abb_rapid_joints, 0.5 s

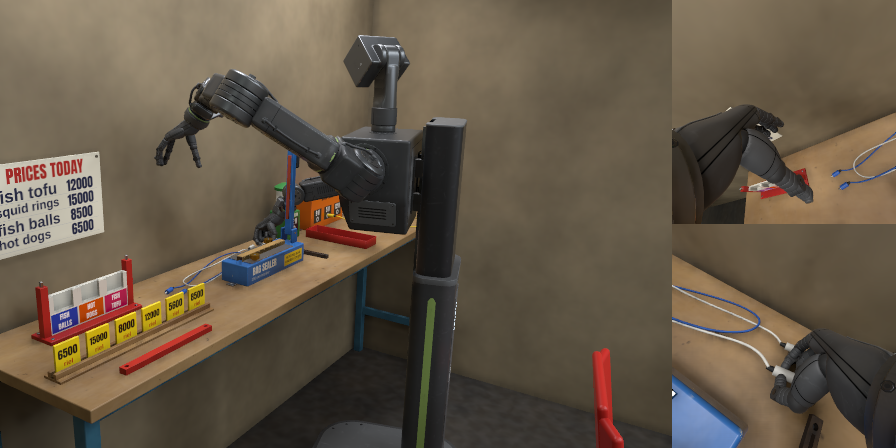R joints 22 67 -41 103 64 -46 47, 482 -301 17, -13 43 -89, 97 -14 -20, 3, tips 15 27 90, 15 48 92, 5 37 53, -8 35 47, -18 35 43. L joints 129 32 -114 100 88 -67 68, 560 102 353, 0 0 -100, -100 0 0, 81, tips 13 10 103, 18 -89 104, 3 -90 105, -11 -90 102, -24 -88 86. Torso joints 679. Base. Camera -209 1532 627, 23 -94 -26, -97 -25 4
T_ROB_R: MoveAbsJ [21.8,66.6,-41.0,103.2,64.4,-46.0,46.7], vmax, fine, tool0;
T_ROB_R: g_MoveTo 2.5;
T_ROB_R: Set_thumb [14.6,27.4,90.2];
T_ROB_R: Set_index [15.4,47.5,91.5];
T_ROB_R: Set_middle [5.0,37.4,53.0];
T_ROB_R: Set_ring [-8.2,35.4,47.4];
T_ROB_R: Set_little [-18.2,34.6,42.8];
T_ROB_L: MoveAbsJ [129.5,32.4,-114.0,100.0,88.1,-67.3,67.5], vmax, fine, tool0;
T_ROB_L: g_MoveTo 80.6;
T_ROB_L: Set_thumb [12.7,10.3,103.3];
T_ROB_L: Set_index [17.7,-89.0,104.3];
T_ROB_L: Set_middle [3.3,-89.5,105.2];
T_ROB_L: Set_ring [-10.5,-90.1,102.1];
T_ROB_L: Set_little [-23.7,-87.9,85.7];
Set_torso [679.2];
Set_base [0.0,0.0,0.0];

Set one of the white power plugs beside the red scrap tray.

T_ROB_R: MoveAbsJ [21.5,83.9,-34.5,105.8,104.3,-53.9,1.4], vmax, fine, tool0;
T_ROB_R: g_MoveTo 0.0;
T_ROB_R: Set_thumb [15.9,35.4,86.3];
T_ROB_R: Set_index [17.4,40.0,87.1];
T_ROB_R: Set_middle [5.0,37.5,52.9];
T_ROB_R: Set_ring [-8.2,35.9,46.9];
T_ROB_R: Set_little [-18.0,35.1,42.8];
